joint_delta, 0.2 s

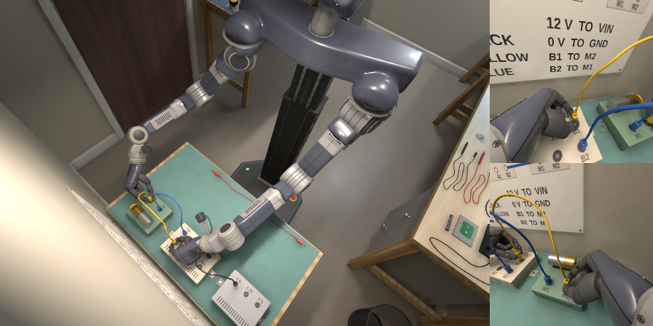R joints 66 34 -61 67 77 -53 -10, 562 -282 873, 10 66 -75, 99 -11 3, 2, tips 16 33 124, 16 55 126, 6 45 66, -10 42 58, -22 41 53. L joints -20 37 7 48 36 -43 3, 629 -84 872, -5 -67 -74, -99 11 -2, 0, tips 15 -37 124, 16 -60 125, 7 -44 66, -10 -42 58, -22 -41 53. Torso joints 651. Base. Camera 704 167 1819, -45 -22 -87, -56 82 8

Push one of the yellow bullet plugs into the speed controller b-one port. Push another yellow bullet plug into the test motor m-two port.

R496498502491503503492498t502524491i504477489m500500499r500500500l500500500 L500500500490505506492501t502476490i505523491m500500500r500500500l500500500 B500500500
